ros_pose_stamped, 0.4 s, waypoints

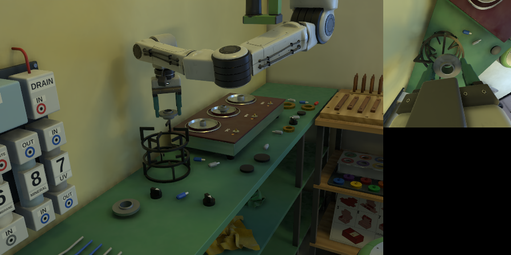R 742 224 219, 0 0 -100, -77 -63 0, 64. Base. Camera -3 1261 658, 50 -79 -37, -86 -51 -6
pose: {position: {x: 0.7419, y: 0.2236, z: 0.2187}, orientation: {x: -0.904, y: 0.428, z: 0.000, w: 0.001}}
gripper: {position: 0.0639}
base: {forward: 0.0000, left: 0.0000, turn_left: 0.000}

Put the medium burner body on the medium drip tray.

pose: {position: {x: 0.7363, y: 0.1350, z: 0.2142}, orientation: {x: -0.979, y: 0.204, z: 0.001, w: -0.001}}
gripper: {position: 0.0513}
base: {forward: 0.0000, left: -0.0001, turn_left: 0.000}
